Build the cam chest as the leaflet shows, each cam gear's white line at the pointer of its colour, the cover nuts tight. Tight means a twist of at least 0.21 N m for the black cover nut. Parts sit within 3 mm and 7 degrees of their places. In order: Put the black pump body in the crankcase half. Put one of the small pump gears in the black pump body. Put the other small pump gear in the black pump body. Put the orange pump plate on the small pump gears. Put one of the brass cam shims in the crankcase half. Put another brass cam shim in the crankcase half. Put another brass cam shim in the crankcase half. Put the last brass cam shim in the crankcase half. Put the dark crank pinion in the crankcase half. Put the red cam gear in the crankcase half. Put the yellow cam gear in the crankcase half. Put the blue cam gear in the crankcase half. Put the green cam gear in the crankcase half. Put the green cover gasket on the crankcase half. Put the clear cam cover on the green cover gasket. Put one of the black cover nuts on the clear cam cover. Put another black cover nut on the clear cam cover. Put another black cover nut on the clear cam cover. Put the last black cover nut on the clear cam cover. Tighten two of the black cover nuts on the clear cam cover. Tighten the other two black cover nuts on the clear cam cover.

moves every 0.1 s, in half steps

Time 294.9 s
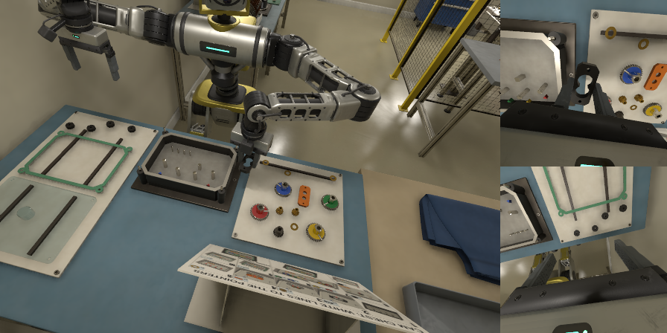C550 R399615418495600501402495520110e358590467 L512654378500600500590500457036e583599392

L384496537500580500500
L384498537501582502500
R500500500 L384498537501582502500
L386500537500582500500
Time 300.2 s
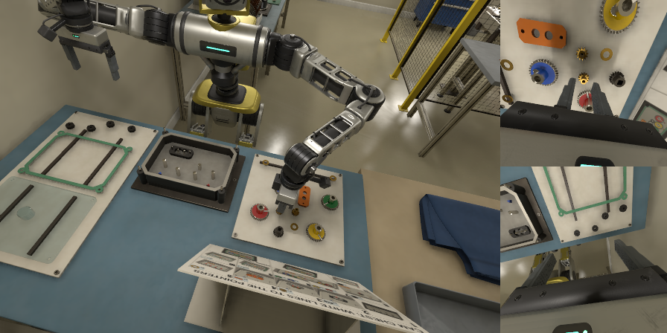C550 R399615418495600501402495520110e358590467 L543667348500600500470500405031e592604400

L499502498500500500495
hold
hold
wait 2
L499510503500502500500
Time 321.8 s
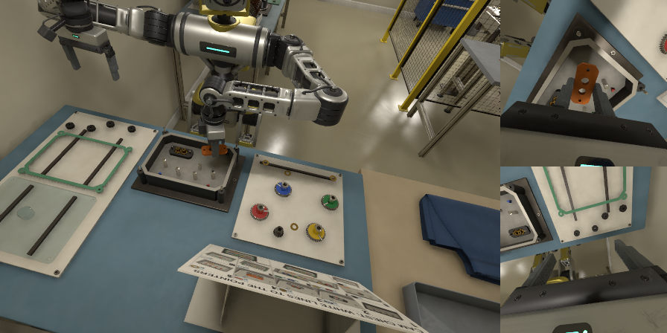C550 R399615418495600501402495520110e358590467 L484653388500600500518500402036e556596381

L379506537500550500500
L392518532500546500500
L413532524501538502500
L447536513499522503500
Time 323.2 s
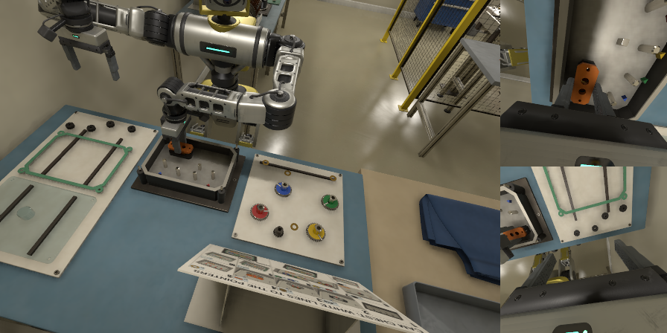C550 R399615418495600501402495520110e358590467 L458664396500600500480500402036e529602381

L500524500
L500524500
hold
L500506500
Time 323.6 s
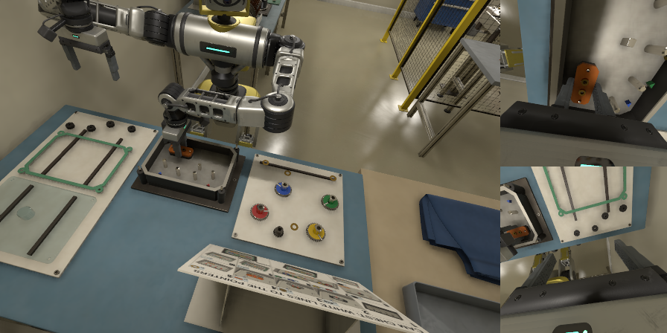C550 R399615418495600501402495520110e358590467 L458667396500600500480500402036e529605381

hold
hold
L502502499500500500514
L502502499500500500507
L500500500
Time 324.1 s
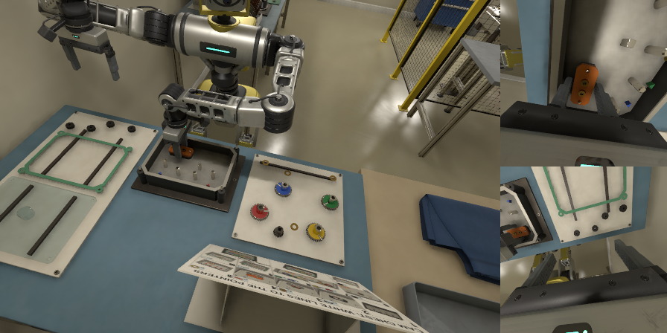C550 R399615418495600501402495520110e358590467 L458668396500600500480500402043e529605381

hold
L500488500e500488500
Re501494502 L502472499e500478500
L515454501e516472496
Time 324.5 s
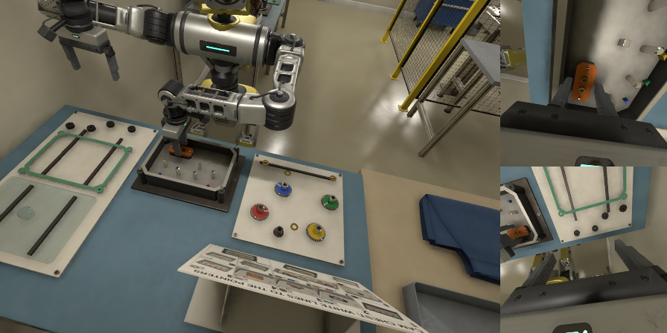C550 R399615418495600501402495520110e358589467 L459664396500600500480500402043e529603381

L539438500e535468496
Re501502497 L568442500500500500503e566466494
L599466501
L618486501502500499495
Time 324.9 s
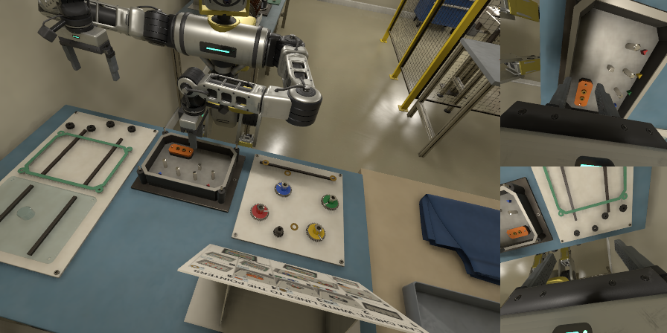C550 R399615418495600501402495520110e358590467 L475654396499600500480499402046e543597380

L624494500
L625502502501500497496
L625502502
L625502502e633502557
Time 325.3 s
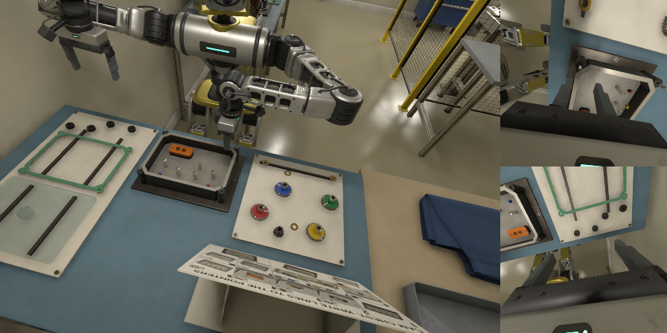C550 R399615418495600501402495520110e358590467 L502653396500600500480500402040e570598385

L625502502500500500500e633500576
L620510502e618504588
L610526502
L588546501501500497503
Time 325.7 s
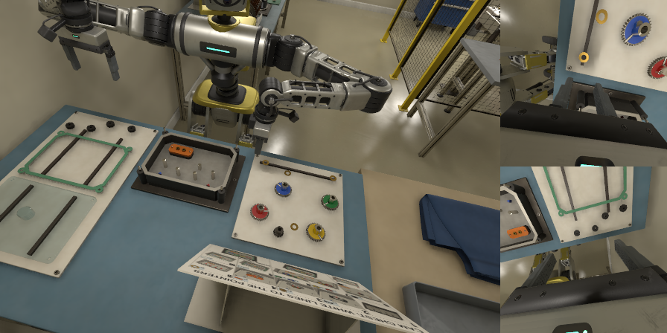C550 R399615418495600501402495520110e358590467 L526657396499600500480500402040e596599403

L560564501
L532564501499500498495
L513550500
L504530500500500500500
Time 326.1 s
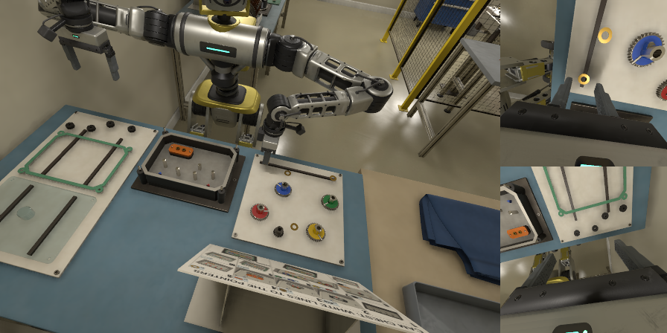C550 R399615418495600501402495520110e358590467 L532669396500600500480500402043e602604411

L502516499500500500505
hold
hold
hold
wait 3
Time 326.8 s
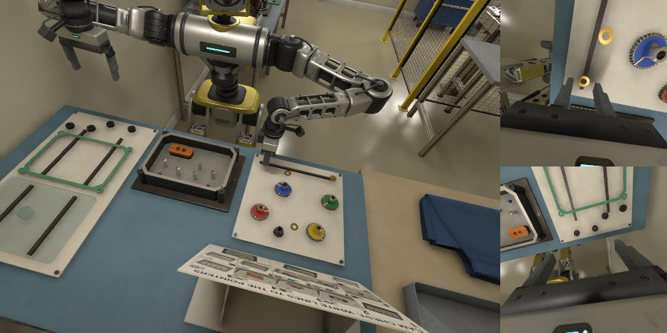C550 R399615418495600501402495520110e358590467 L532670396500600500480500402038e602605411

L500514500
L498526501
L498524501
L500512500
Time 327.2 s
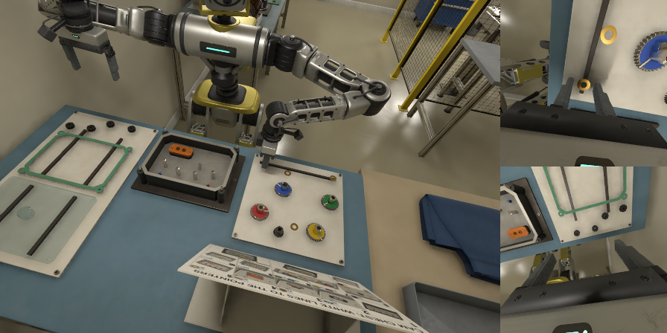C550 R399615418495600501402495520110e358590467 L532674396500600500480500402038e602607411

hold
L500500500
L500500500500500500483
hold
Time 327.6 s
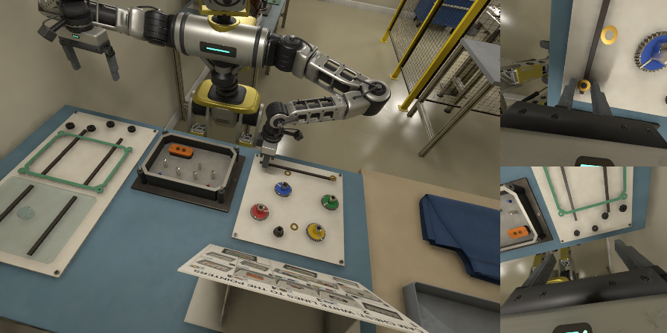C550 R399615418495600501402495520110e358590467 L532675396500600500480500402029e602607411

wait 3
L500500500500500500497
hold
hold
L500478500
L496454500
